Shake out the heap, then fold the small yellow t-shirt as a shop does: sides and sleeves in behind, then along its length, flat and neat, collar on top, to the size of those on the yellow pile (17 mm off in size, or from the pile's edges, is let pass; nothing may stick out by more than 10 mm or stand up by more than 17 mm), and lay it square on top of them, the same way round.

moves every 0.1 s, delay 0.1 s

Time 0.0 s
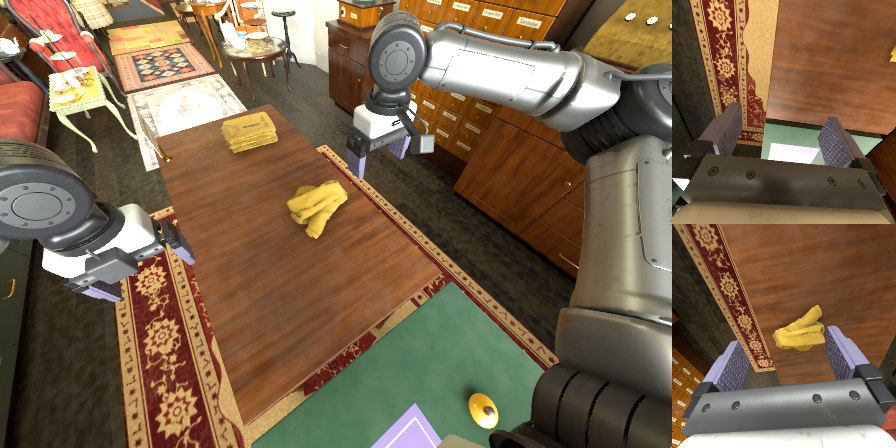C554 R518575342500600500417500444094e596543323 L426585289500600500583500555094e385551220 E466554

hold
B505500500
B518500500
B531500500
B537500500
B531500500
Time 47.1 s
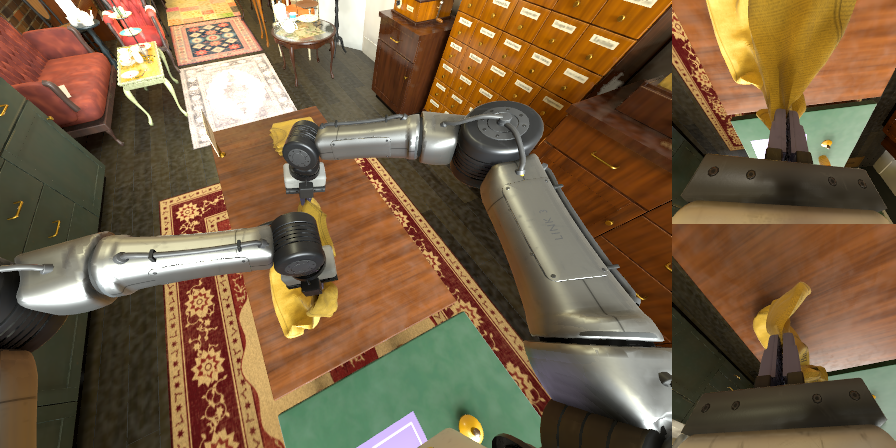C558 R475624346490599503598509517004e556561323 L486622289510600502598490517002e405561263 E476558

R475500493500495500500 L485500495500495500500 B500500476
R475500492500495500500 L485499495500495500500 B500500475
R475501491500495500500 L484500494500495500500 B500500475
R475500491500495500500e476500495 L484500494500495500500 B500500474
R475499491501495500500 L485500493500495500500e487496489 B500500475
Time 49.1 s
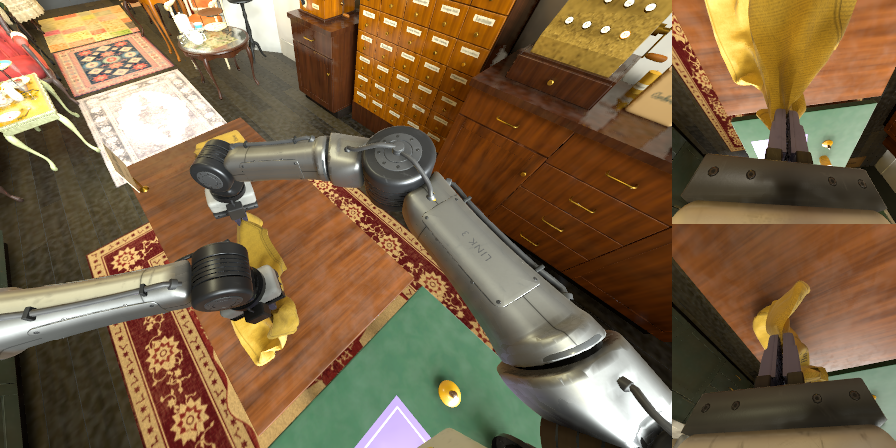C558 R437624331489599500590509542004e521565314 L463622279509600504590490542002e385559245 E476558

hold
hold
hold
hold
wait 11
R502503502 L503503502
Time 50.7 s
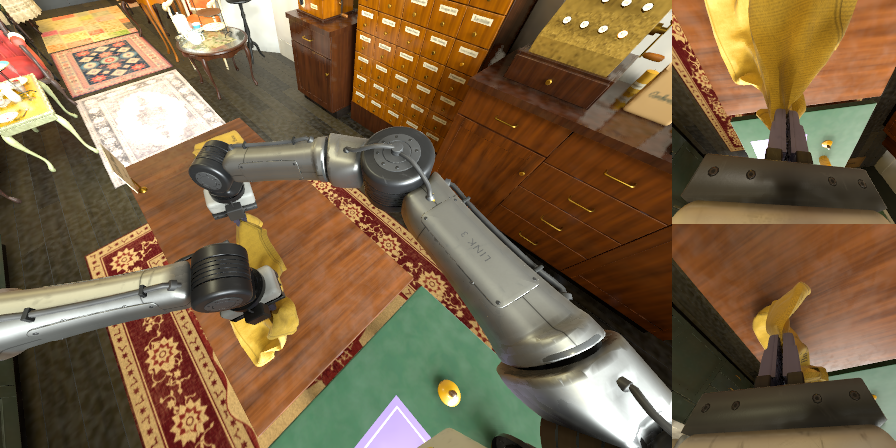C558 R437624330489599500590509542004e521565314 L463622278509600504590490542002e385560245 E476558

R506506504 L506506504
R510510506 L510510506
R512512508 L512512509
R515517510499500501500 L515517511501500499500
R518520512 L518520512
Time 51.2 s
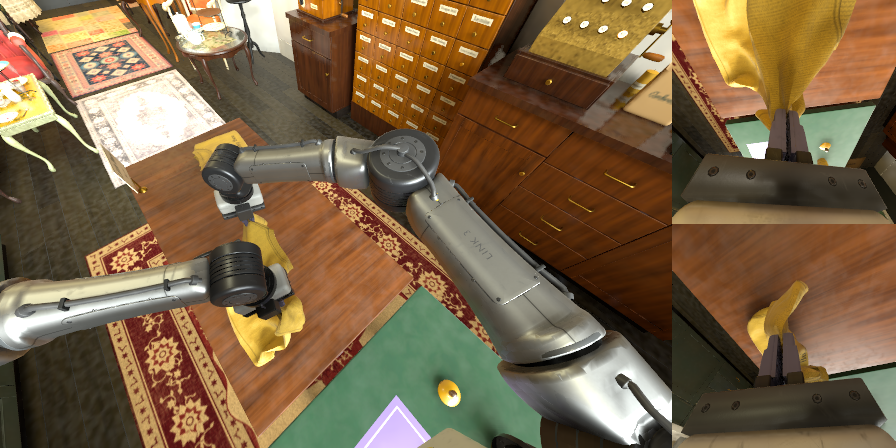C558 R441629334489599500590510542004e525568316 L468628282509599505590490542002e390563250 E476558

R521522514499499501500 L521522514501499498500
R522523515499499501500 L522523515
R522524515e516511507 L522525515
R522524515499500501500 L522525515500500499500e522515518
R521523514 L522525514
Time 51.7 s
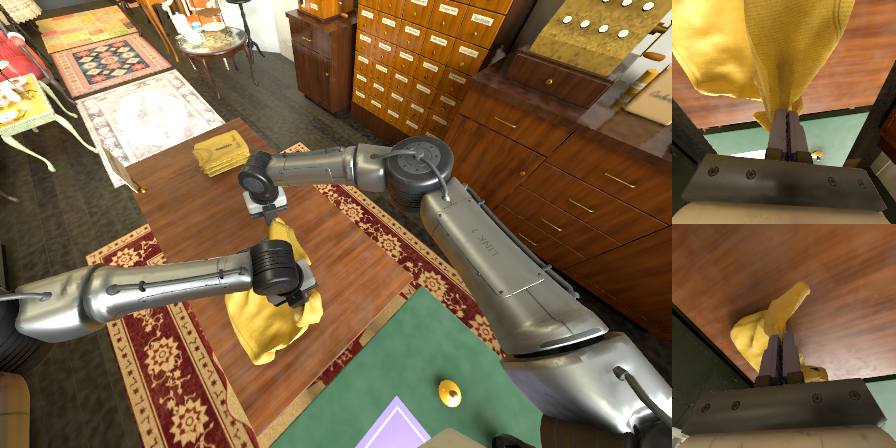C558 R452639341487599498589512543004e534573319 L479639289511599505589488543002e400571259 E476558

R521523515499500501500 L522523515501500499500
R521525515 L522525515501500499500
R522525515499500500500 L522525515
R521525514499500500500 L522525514501500499500
R521525514499500501500 L521525515501500499500
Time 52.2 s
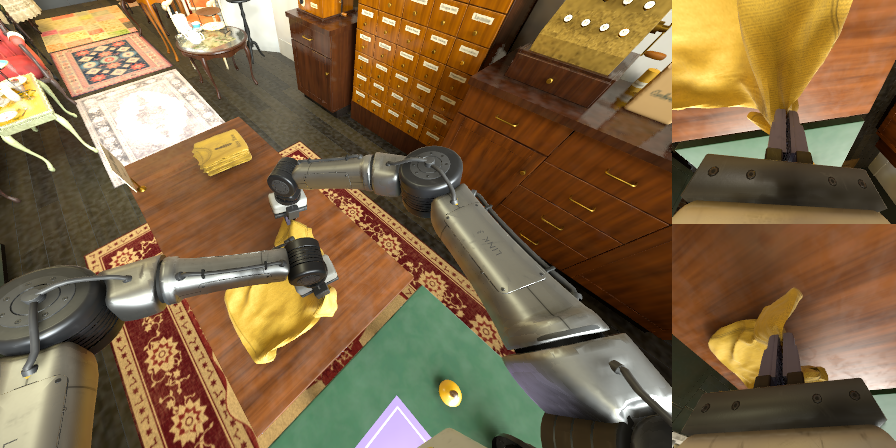C558 R463652348487599496589514543004e542581321 L490651297512599506589486543002e412581266 E476558

R521525514e512513500 L521526514501500498500
R522525515499500501500e509513500 L521526514
R521525515 L521525514
R521527514 L521526515501499499500
R521525513499500501500 L522525514
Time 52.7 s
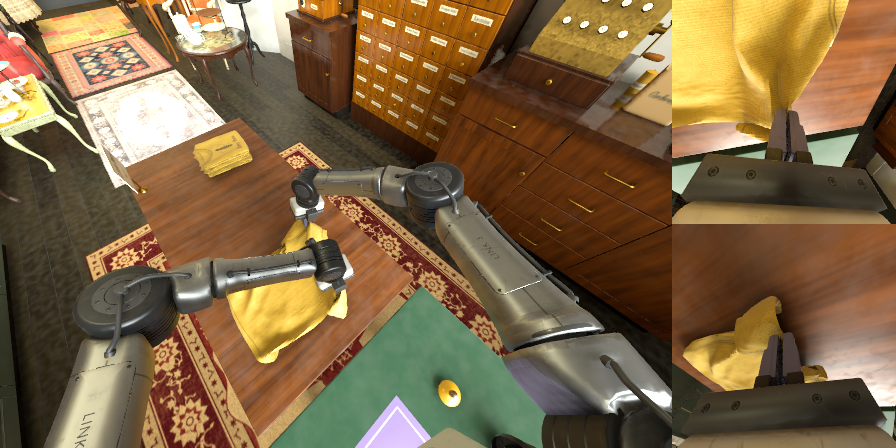C558 R474667356485599495589516543004e547590321 L501666304514599507589484543002e425592269 E476558

R520524513 L521526513501500499500
R520524513499500501500 L520525513501500498500
R518523512499500501500 L518523512501500498500
R516519510499500501500 L515519510501500498500e521512501
R513516508499500501500 L513516508
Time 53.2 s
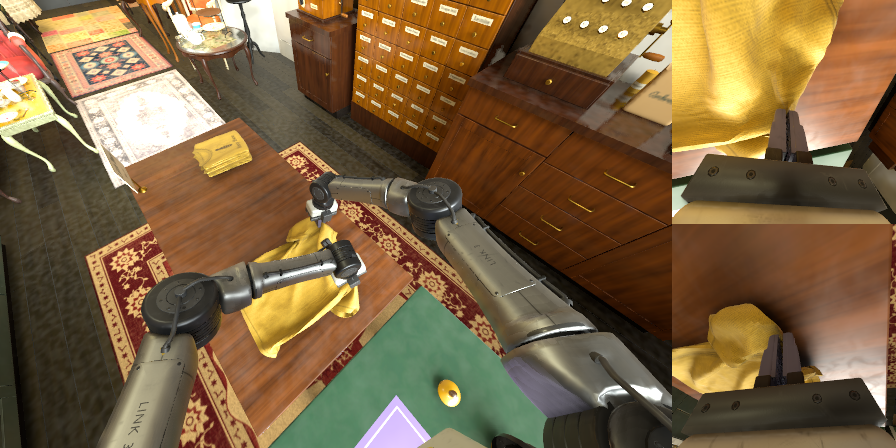C558 R484678362483598492589518542004e549599319 L511678310517598508588482543002e437602270 E476558

R510512506 L510512507501500499500
R506508504 L508509504
R503504502 L503505502
L501502501
hold
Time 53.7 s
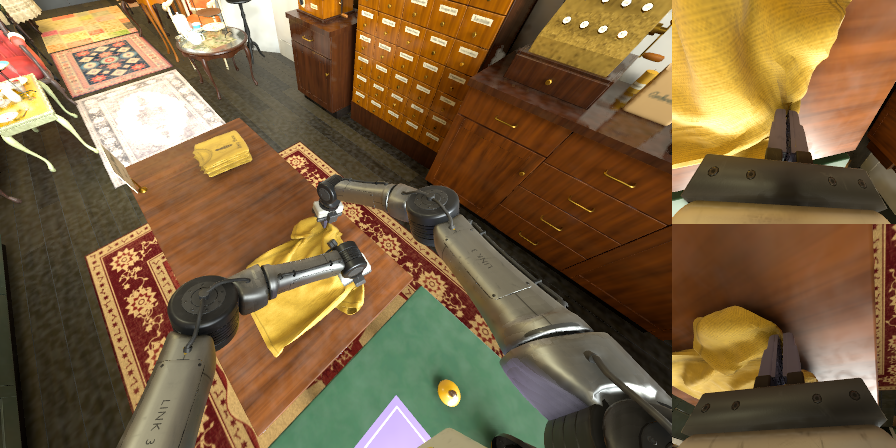C558 R487682364483598492589519542004e550602318 L514683312518598509588480543002e442605270 E476558

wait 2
E506501
E527506
E556514
E581520
E588522
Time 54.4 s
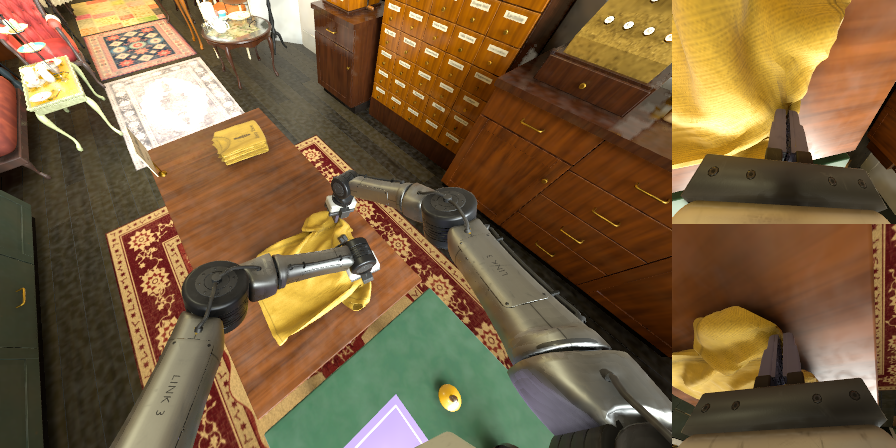C560 R509682364482598495595519526004e563601308 L527682309519598505594480527002e449604279 E486560

E571518
hold
hold
hold
hold
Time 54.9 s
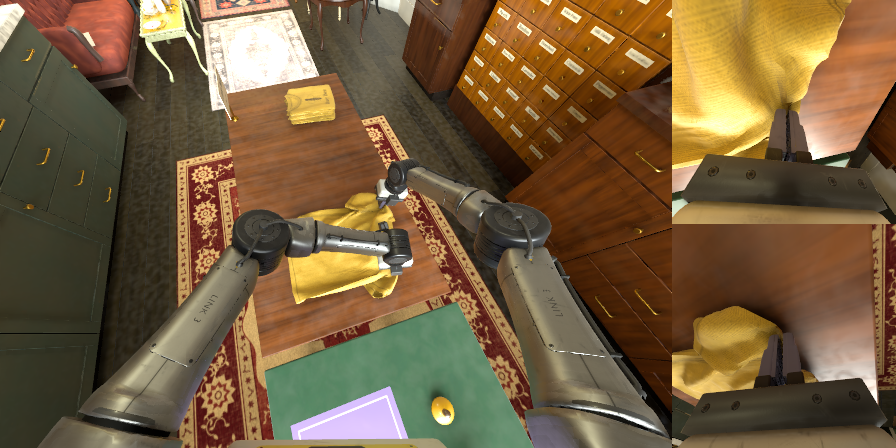C564 R540681358481598500598519503004e579600291 L545681300520598501598480503002e461603291 E500564

hold
hold
hold
R500500500500500501536 L500500500500500500538
hold
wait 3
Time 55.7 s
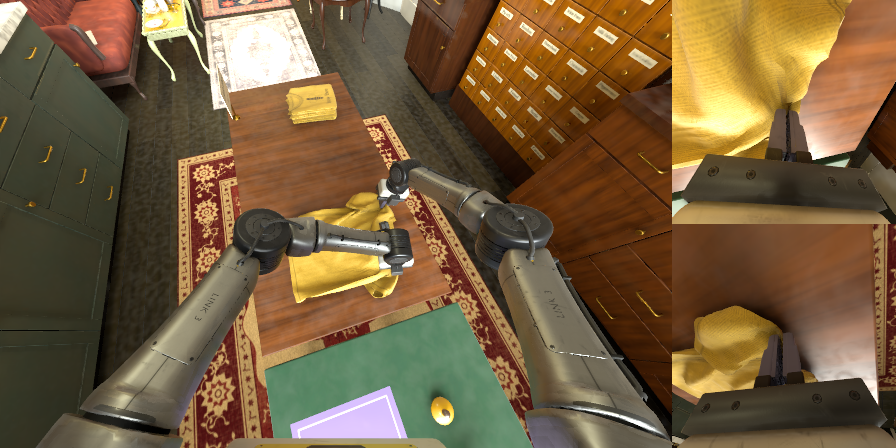C564 R541681358480598500598520502007e579600291 L545681300519598501598481503010e461603291 E500564

hold
hold
hold
hold
hold
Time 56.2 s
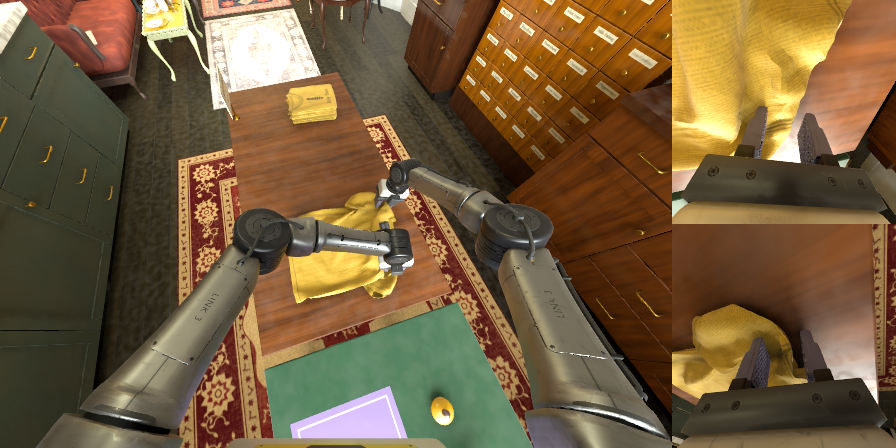C564 R541681358480598500598520503040e579600291 L545681300520598501598480503040e461603291 E500564

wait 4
R500498500 L500497500
R500493500 L500493500
R500486500 L500487500
R500480501e508484503 L500481500
R500476500 L501476501
R500473501 L500473501
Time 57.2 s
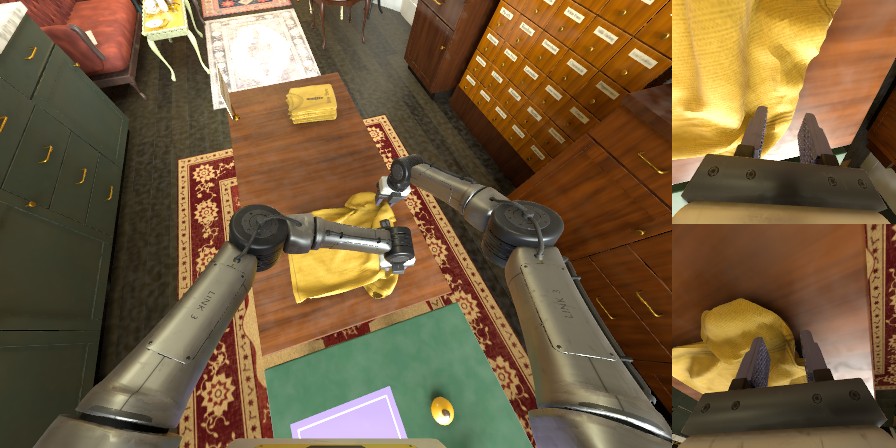C564 R541675358480598500598520503040e583594291 L545675300520598501598480503040e460599293 E500564

R501474500499502499500 L499473500500502500500
R501475500499505499500 L497473500500506500500e494481507
R503477500499510499500 L490475500501510501500
R506478499499513499500 L481475499501513502500
R510479498498515499500 L470477499501515502500
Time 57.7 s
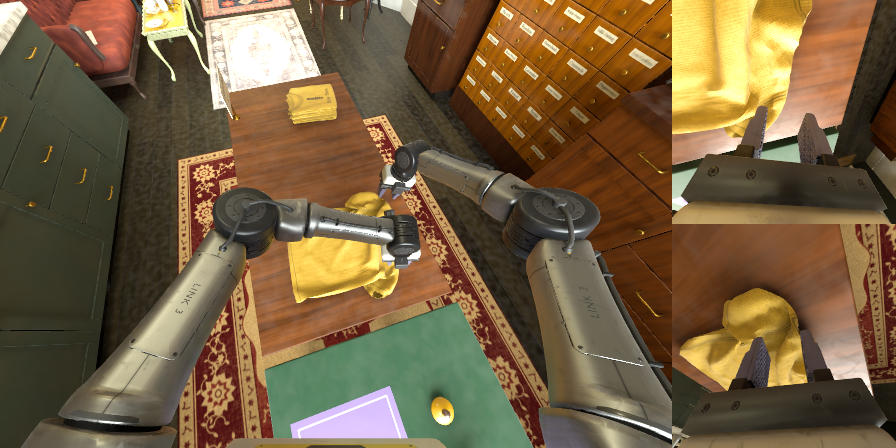C564 R542662358482598501598518493040e589586291 L542661300519598500598481493040e454589296 E500564

R512481498498516499500 L461478500501516502500
R514482498498516499500e513483497 L454479500502516502500e457478507
R515484498498516498500 L449481500501516502500e453478504
R517485498498516498500 L446483500501516502500e449480501
R516488497498515499500 L445486500501516502500e451481498
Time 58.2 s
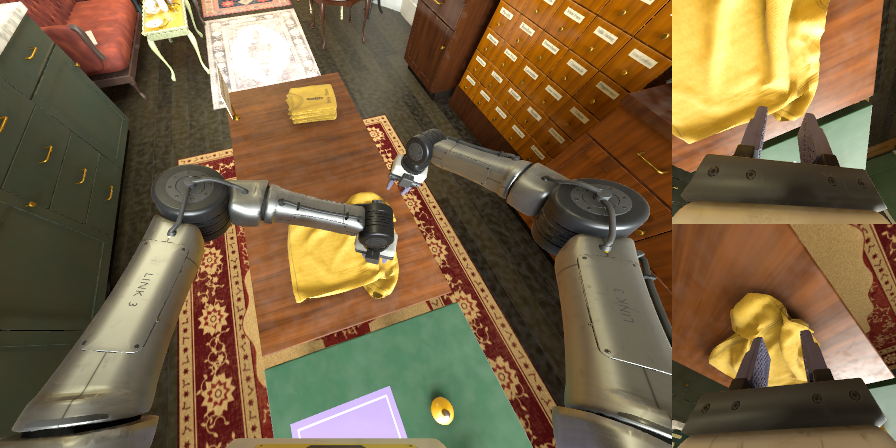C564 R549653357485599503592515465040e596579289 L520650300516599498593485465040e432579299 E500564

R516490496498515499500 L446489500501516502500
R515490497499516498500 L448491502501516502500
R513492497499516498500 L451493503501516502500
R512493497498516498500 L454494503501516502500
R511493497498515499500 L455495503501516502500
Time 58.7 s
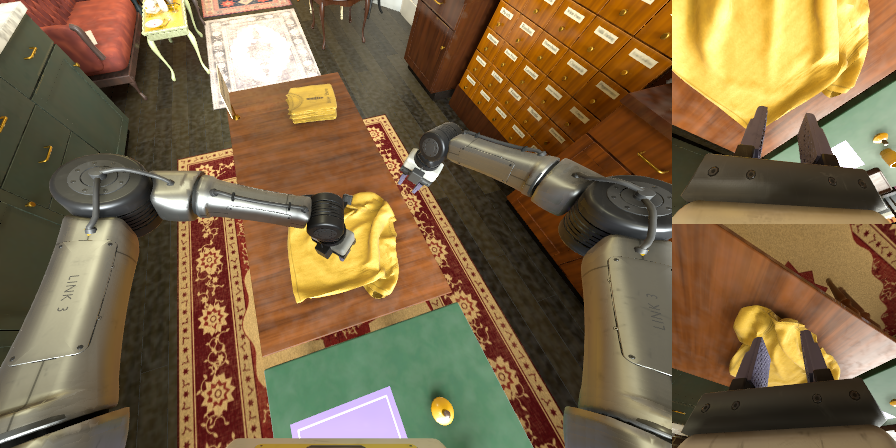C564 R556647355488599504579512440040e602574287 L494644301512599496579488440040e409572295 E500564

R511493498498515499500 L455496504502515502500e465489487
R511494498498515498500 L455497504502515502500e465489485
R511494497498516498500 L455496505501516502500
R511494497499516498500 L454496506501516502500
R511495496499515499500 L454497506501515502500
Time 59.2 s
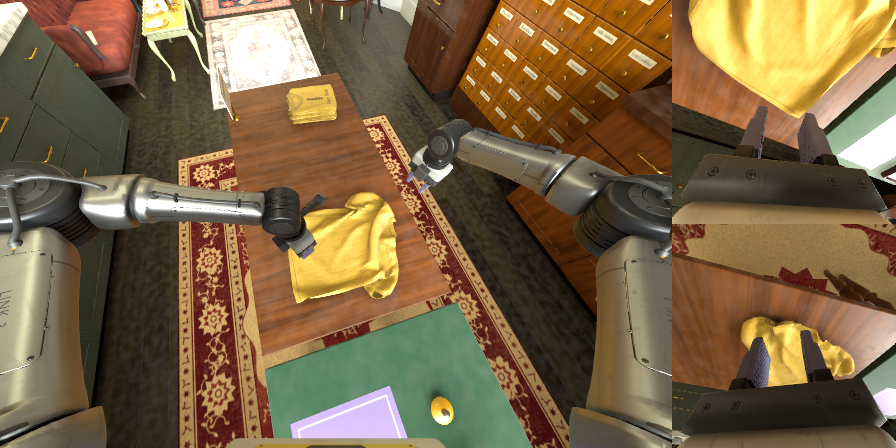C564 R562644354492600504560508420040e605572285 L471643303508600496560492420040e390569287 E500564

R511495497498515499500 L454497506502515502500
R511496497498515498500 L454497508502516502500e469491477
R510496497498516498500e504493498 L454497508501516502500
R510496497499516498500 L453498509501515502500
R509496497499515499500 L454498508501515502500
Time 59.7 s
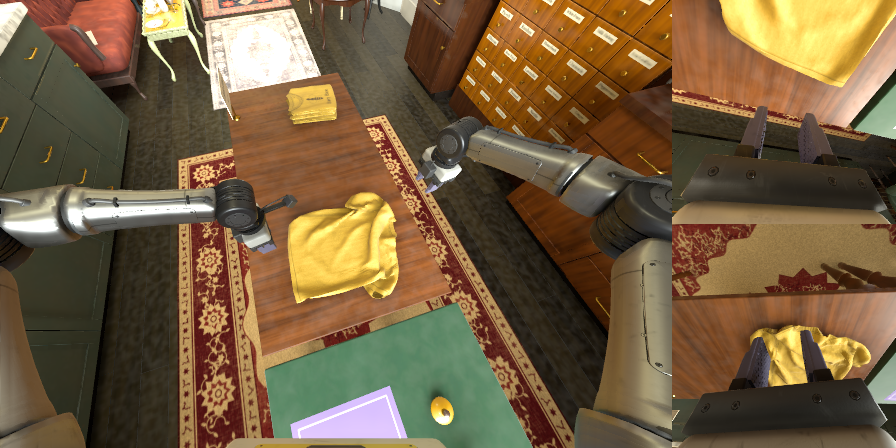C564 R567642352496600503536504407040e608569283 L447641307504600497536496407040e375565275 E500564

R509498496498514499500 L455499508501515502500
R508498497498513499500 L459499508501513502500
R508499498499512499500 L464499508502512501500
R507499498499510499500 L469499507502510501500
R505499498499508499500 L474500505501509501500
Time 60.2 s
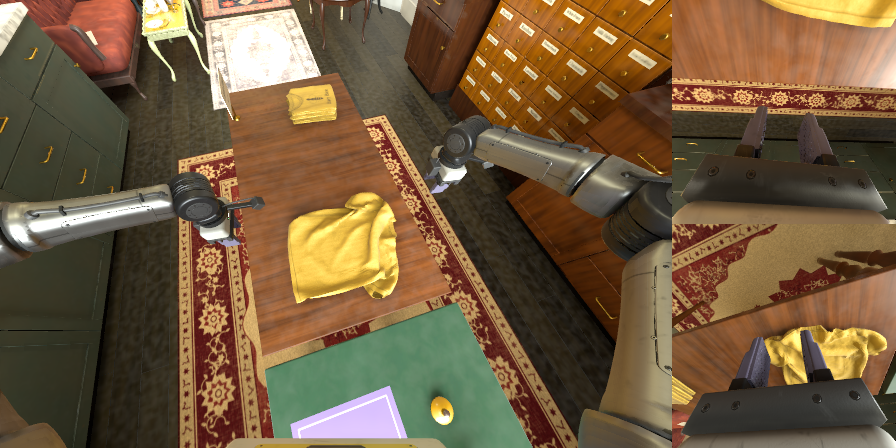C564 R572641351498600501513502401040e610569282 L426641311502600499513499401040e364566264 E500564

R503499499499507499500 L479500505500507501500
R503500499500505499500 L483500504500505501500
R502500499500503499500e499497501 L489500503501503501500
Re499496501 Le499497498
hold
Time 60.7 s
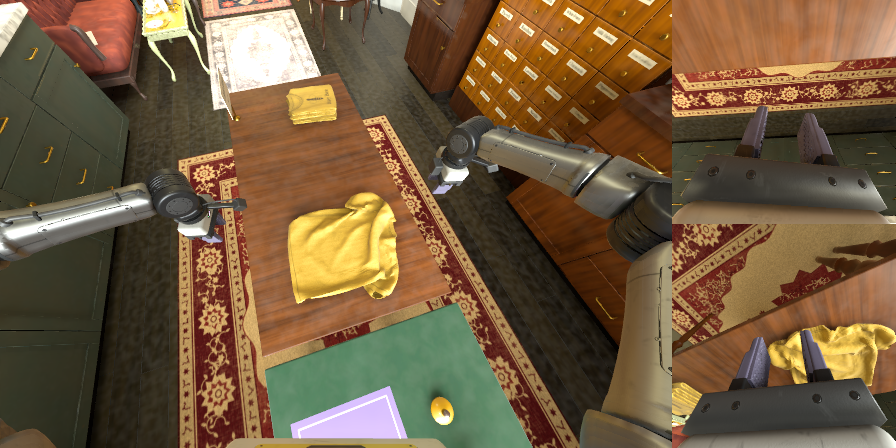C564 R573640350500600501504501400040e610567282 L417640313500600500503500400040e362565260 E500564

hold
hold
B500500505
B500500519
B500500536
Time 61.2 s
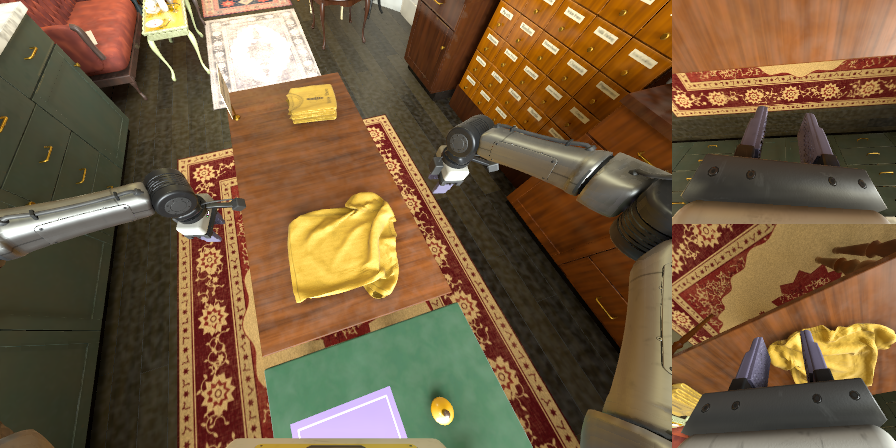C564 R573640350500600501504501400040e609567283 L417640314500600500503500400040e361565259 E500564

B500500547
B500500546
B500500532
hold
L502500500
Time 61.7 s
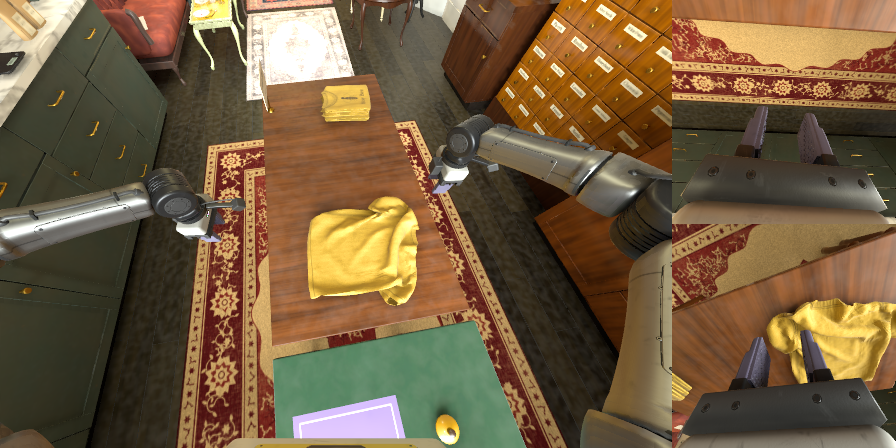C564 R573641350500600500504500400040e610567282 L417640313500600501503501400040e362565260 E500564

hold
hold
hold
hold
hold
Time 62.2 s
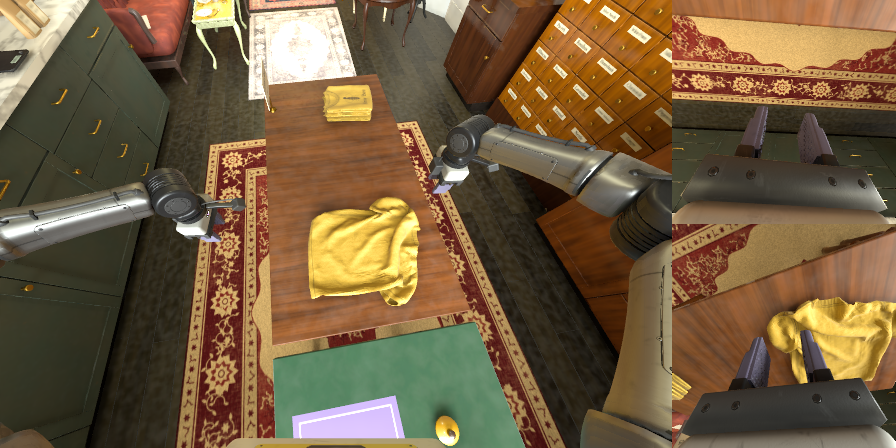C564 R573640350500600501504501400040e610567282 L417640313500600500503500400040e362565261 E500564

R498499500500499500510 L506499498500501500510
R496499501500498500500 L513499496500502500500
R494498501500496500500 L522498494500503500500
R492497501500494500500 L529497492500503500500
R489496502500493500500 L536496489500504500500
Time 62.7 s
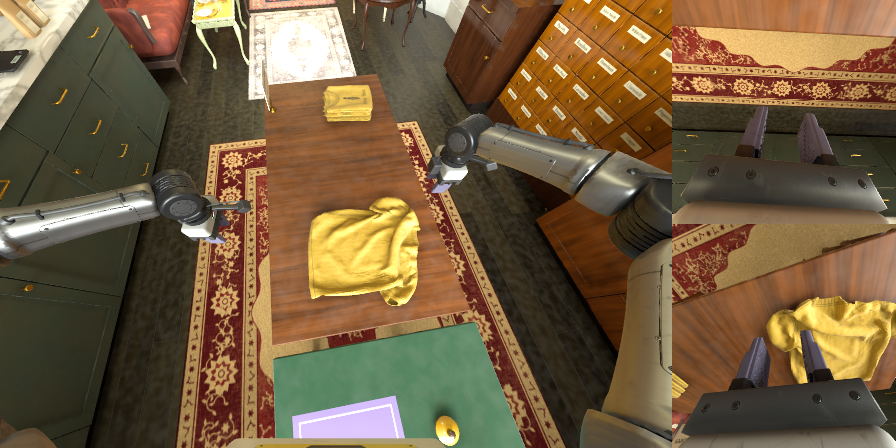C564 R571640350500600500508500400047e609567282 L423640312500600500500500400045e365564264 E500564

R487495502500492500500 L543496487500505500500e520495523
R486495503500491500500 L548495486500506500500
R485495503500490500500 L551494485500507500500
R484495503500490500500 L553495484500507500500
R484495502500490500500 L553495484500507499500e537497530
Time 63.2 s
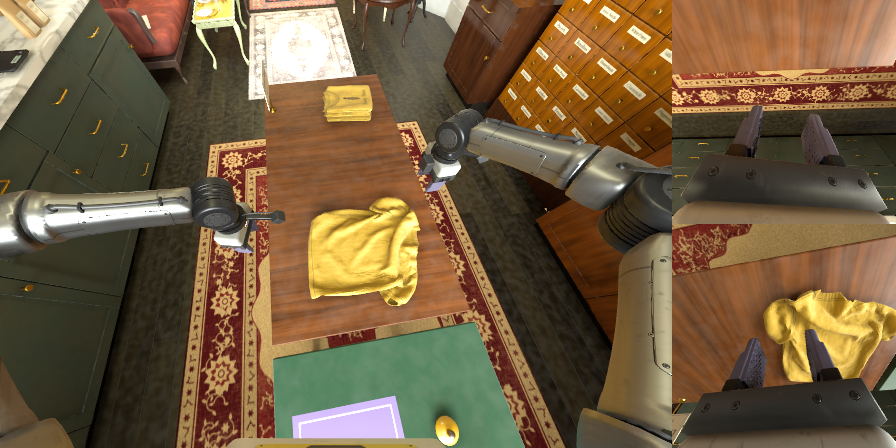C564 R564637352500600500523500403050e604566285 L446637304499600501490501400050e377563277 E500564

R485494502500490500500 L553495484499507499500e539497529
R485494503500490500500 L553494485500507500500e541498528
R484494503500490500500 L553495485500506500500e545498527
R484495503500491500500 L552495484500506500500e546497524
R485495502500491500500e491497505 L552495484499507499500e547498521
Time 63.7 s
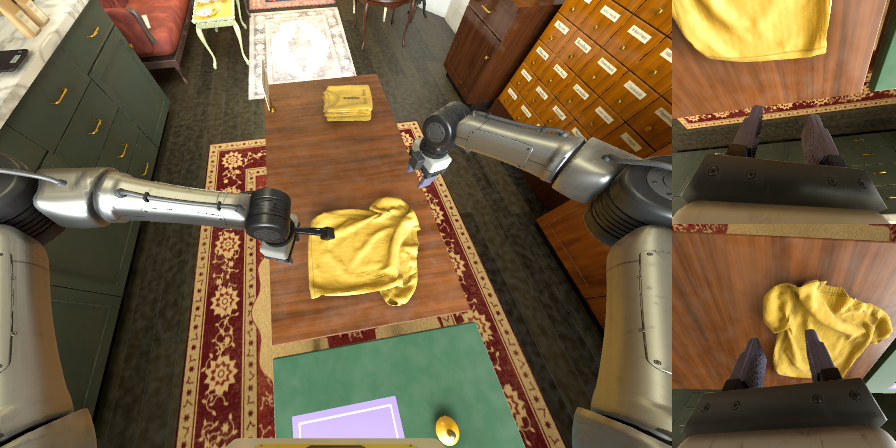C564 R556634353500600500540500408050e600565288 L474635296499600501479500402050e399561291 E500564

R484495502500490500500e489495505 L553495484500507499500
R485494503500490500500 L553494485500506500500
R484496503500490500500 L553495485500507500500
R485495502500490500500 L552494484500507500500
R484495502500490500500 L552495484500507499500
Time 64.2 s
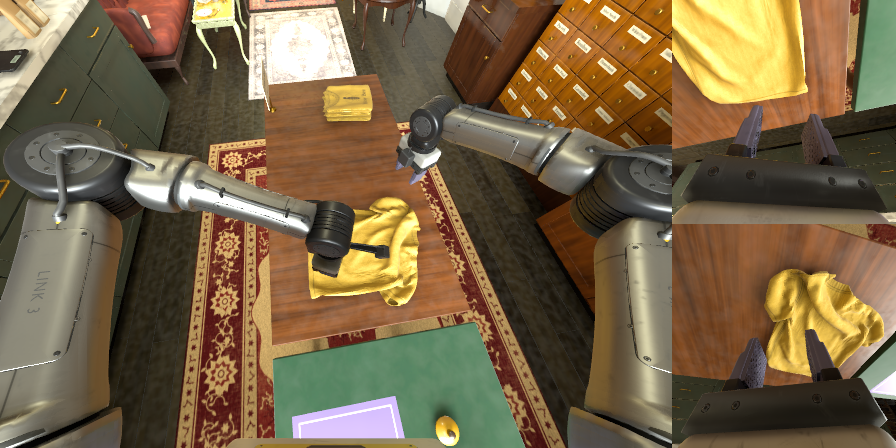C564 R548632354500600500555500417050e594564290 L501631288500600500467500406050e426561299 E500564

R484495502500490500500 L552495484500506499500e554498503
R484495502500490500500 L552495485500506500500
R485495502500491500500 L550494485500506500500
R487495502500492500500 L546495486500506499500
R488496502500493500500 L539496488500505499500
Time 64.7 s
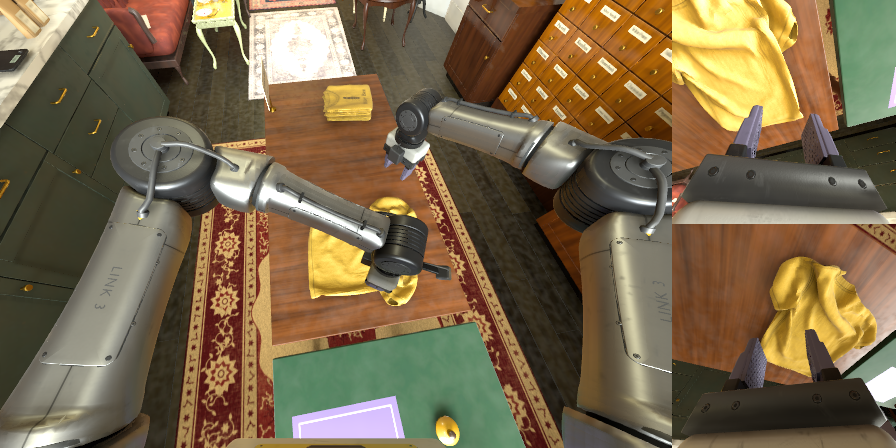C564 R540629355500600500569500427050e589563293 L527629280500600500457500410050e453561298 E500564

R490497502500494500500 L533497491500504500500
R493497502500495500500 L525497493500503500500
R495498501500496500500 L518498495500503500500
L509499497
R498500500
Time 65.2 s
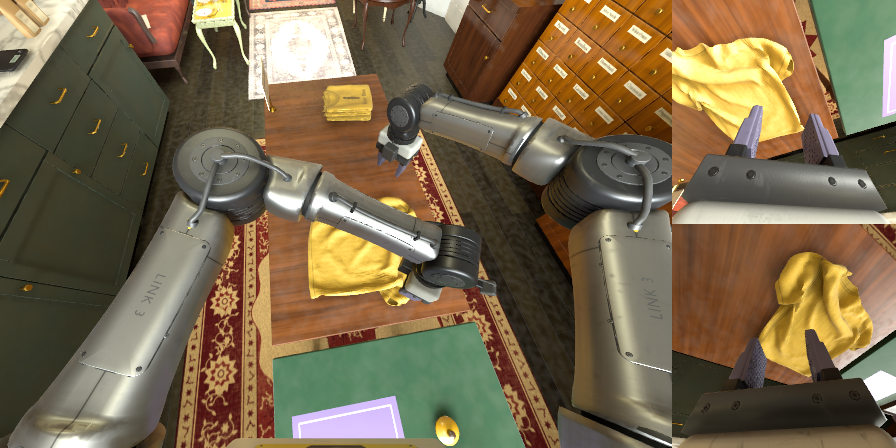C564 R536627356500600500575500434050e586563294 L541627275500600500451500413050e464562296 E500564

hold
hold
hold
R501504500 L500504500
R500509500e500507500 L500510500e500507500
R500517500e500514500 L500517500e500514499
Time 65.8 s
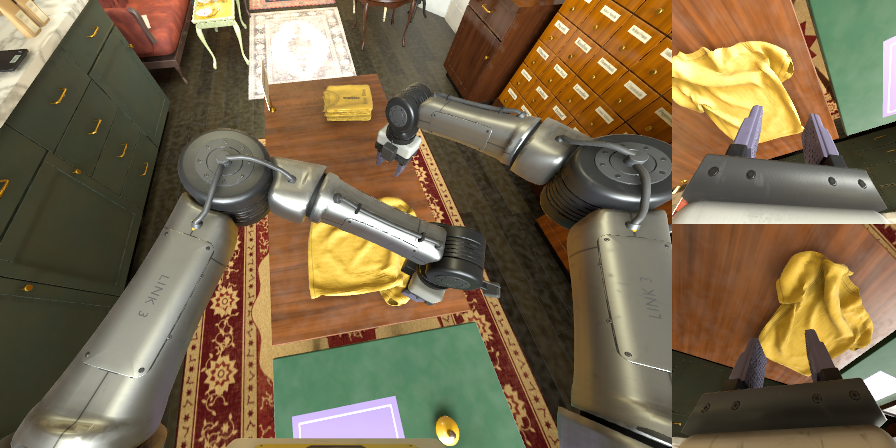C564 R536628356500600500575500434050e586564294 L541628275500600500451500413050e464564296 E500564

R500523499e500521500 L500522500e500521500
R500527500e501525500 L500527500e499526500
R500522500e501521500 L500522500e499522500
R500519500e500518500 L500520500e500518500
R500517500e500517500 L500517500e500517500
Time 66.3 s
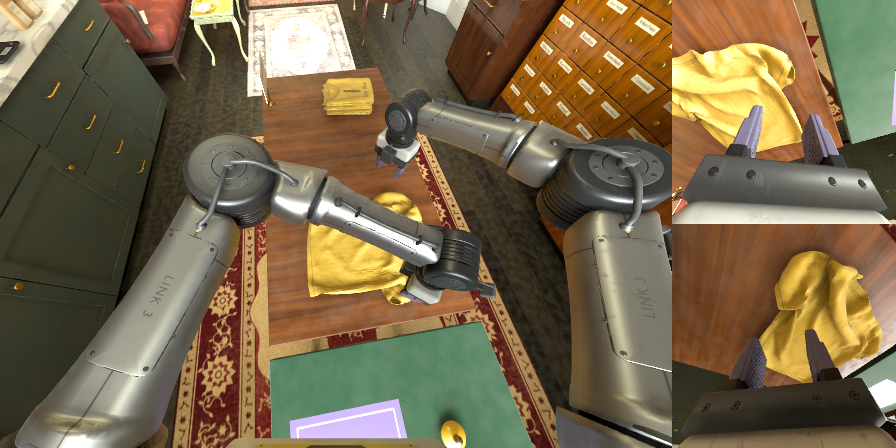C564 R536630356500600500575500434050e586565294 L541630275500600500451500413050e464565296 E500564

R500518500e500518500 L500518500e500518500
R500516500e500517500 L500516500e499517500
R500519500e500520500 L500520500e499519500
R500521500e500522500 L500521500e499522500
R500524500e500524500 L500523500e499523500
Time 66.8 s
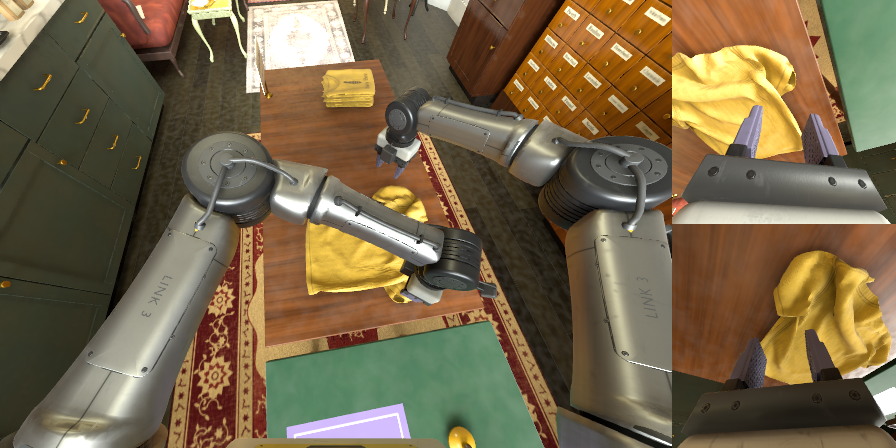C564 R536629356500600500575500434050e586565294 L541629275500600500451500413050e464565296 E500564

R500524500e500524500 L500524500e499524500
R500524500e500524500 L500524500e500524500
R500524500e500523499 L500524500e499524500
R500521500e500521500 L500521500e499522500
R500516500e501519499 L500516500e499518500
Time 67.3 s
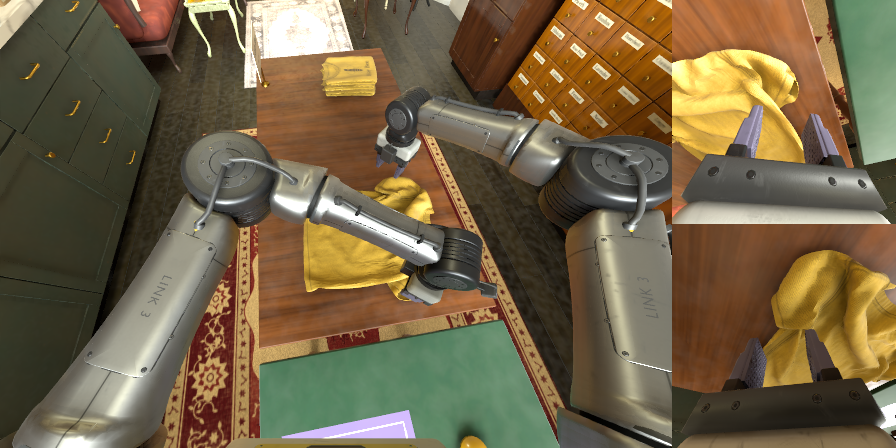C564 R536629356500600500575500434050e585565294 L541629275500600500451500413050e464564296 E500564

R500508500 L500508500
hold
hold
hold
hold
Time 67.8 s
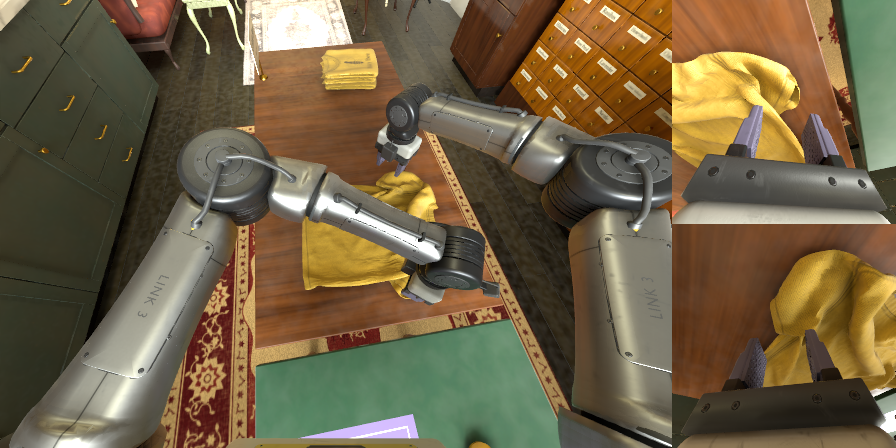C564 R536627356500600500575500434050e586563294 L541628275500600500451500413050e464562296 E500564

hold
R500505504 L501504495500500500506
R500509508 L502508491
R500514510 L502514487500500499500
R501516510 L502517487
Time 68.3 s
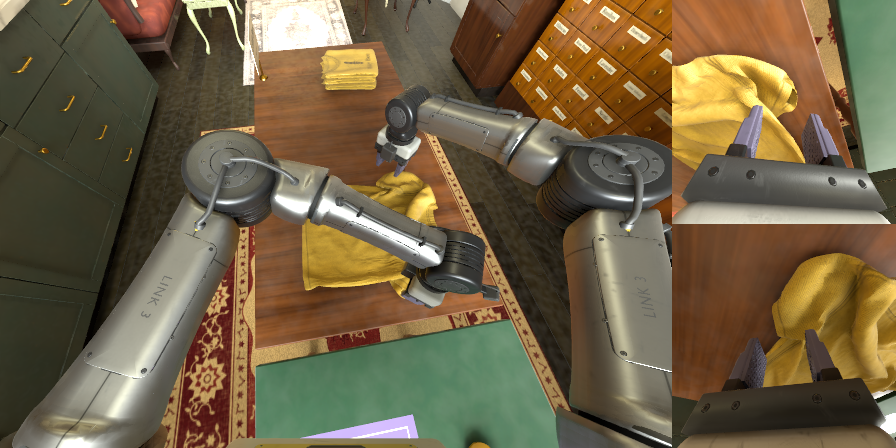C564 R536630358500600500575500434050e583566295 L541630273500600500451500413051e466564296 E500564

R500519507 L502520490
R500520504 L501520495
R500522501 L500521499
R500522500 L500521500
R500519500 L500519500
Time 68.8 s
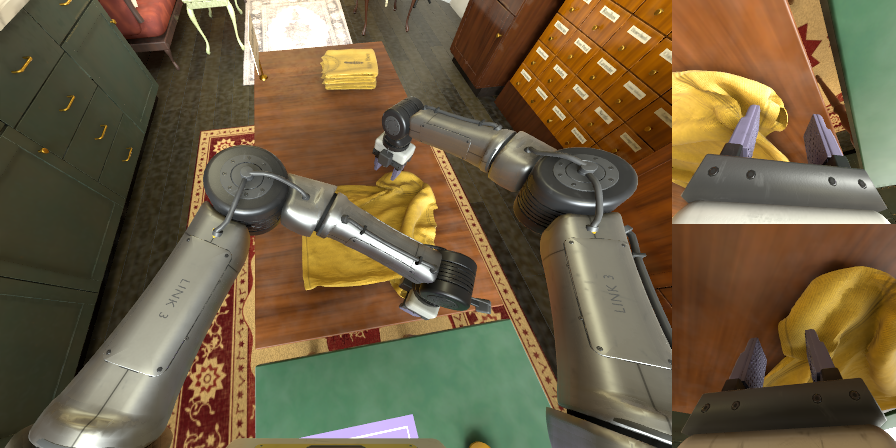C564 R536640361500600500575500434050e580573296 L542640270501600500451500413056e468570295 E500564

R500514500 L500515500
R500508500 L500508500
L500503501
hold
hold
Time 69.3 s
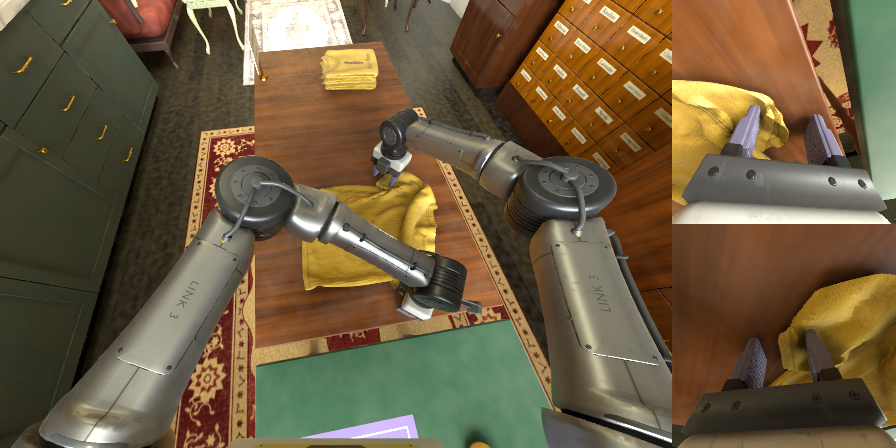C564 R536645361500600500575500434050e580575296 L542645270501600500451500413056e468573295 E500564

R500501500
hold
L500502500
hold
R500502500 L500502499
hold
hold
hold
L499503500
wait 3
R500501499501500501460 L500502499499500501460
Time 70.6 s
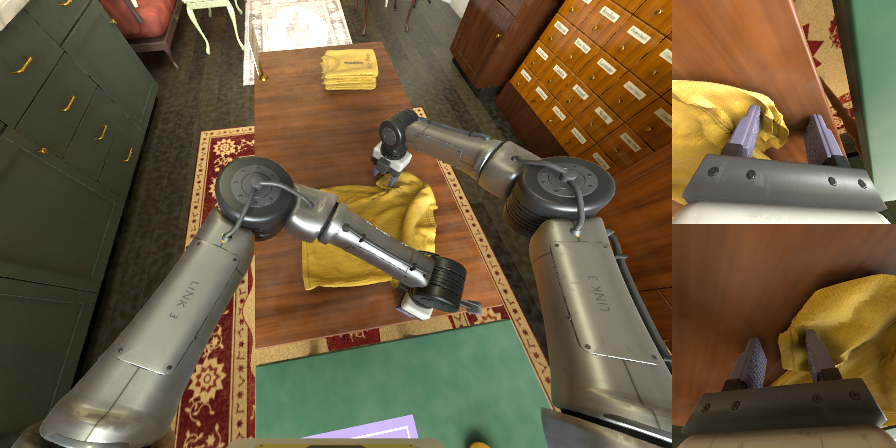C564 R536645361500600500575499434050e579575296 L542645270501600501451501413056e468573295 E500564

R500501499501500501460 L500502499499500501460
R500501500500500500460 L500503499499500500460
L499503499499500500460
R499502499500500500460 L498503498499500500460
R499502499500500501462 L498503498499500501464
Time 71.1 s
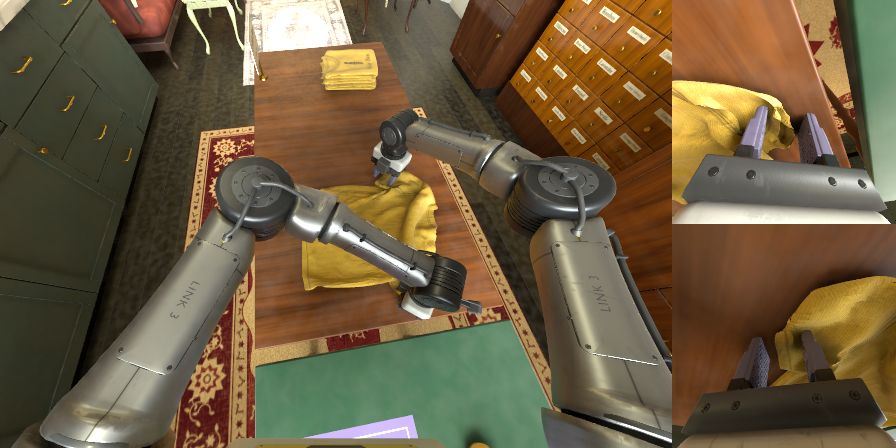C564 R537645361500600500575500434033e580575295 L542645270501600501451501413032e468573295 E500564

R500501499 L499503498
hold
hold
hold
hold
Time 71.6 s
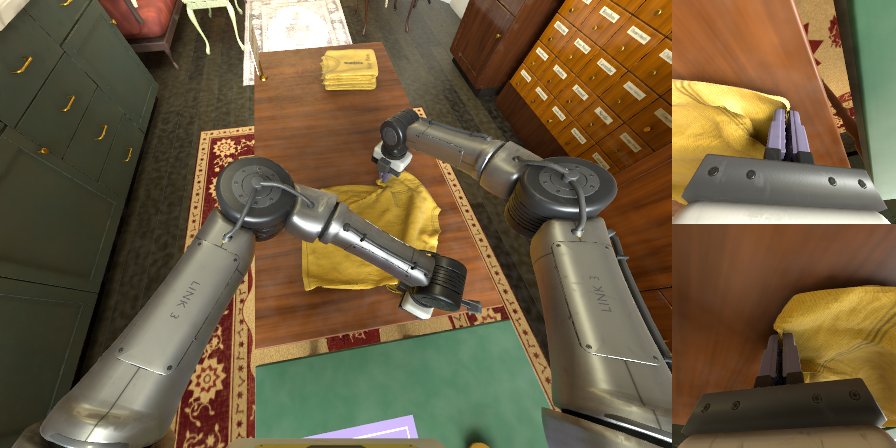C564 R537645361500600500575500434004e580575295 L542645270500600500451500413004e468573295 E500564

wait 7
R499499499500501500500 L499500498500499500500
R499495499500502500500 L499496498
R499490500500504500500 L499491498500498500500
R500486501500505500500 L500486499
R500484502500505500500 L501485500499498500500
